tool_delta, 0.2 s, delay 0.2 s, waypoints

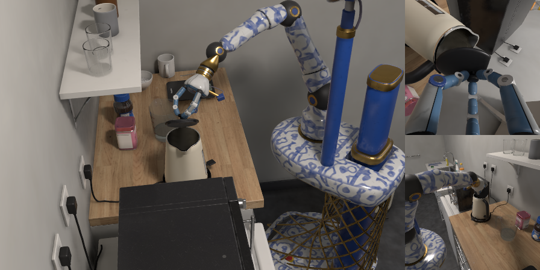R -110 1003 1430, -49 57 -66, -40 -82 -41, 16, tips 0 -16 146, 15 8 146, -13 8 146. Camera 1290, -2 61 79, 100 4 0

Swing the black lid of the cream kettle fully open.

R484494484475516519486t500512494i482490489m516489490
